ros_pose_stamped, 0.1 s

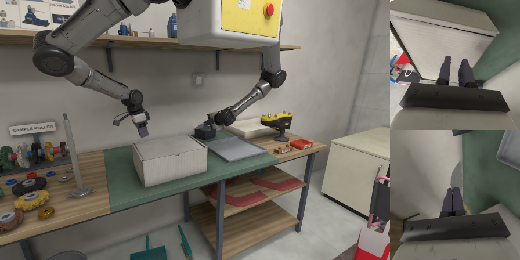R 388 -246 179, 93 1 -38, -38 0 -93, 0. L 373 168 205, -4 -21 -98, 98 -20 0, 20. Base. Camera -480 517 499, 75 -58 -30, -61 -79 -1
right_pose: {position: {x: 0.3875, y: -0.2463, z: 0.1786}, orientation: {x: -0.590, y: 0.584, z: -0.393, w: 0.397}}
right_gripper: {position: 0.0004}
left_pose: {position: {x: 0.3727, y: 0.1683, z: 0.2050}, orientation: {x: 0.769, y: 0.630, z: -0.082, w: 0.067}}
left_gripper: {position: 0.0203}
base: {forward: 0.0000, left: 0.0000, turn_left: 0.000}

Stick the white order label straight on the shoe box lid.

right_pose: {position: {x: 0.3702, y: -0.1879, z: 0.1927}, orientation: {x: -0.581, y: 0.596, z: -0.396, w: 0.388}}
right_gripper: {position: 0.0000}
left_pose: {position: {x: 0.3724, y: 0.1683, z: 0.2048}, orientation: {x: 0.769, y: 0.630, z: -0.082, w: 0.067}}
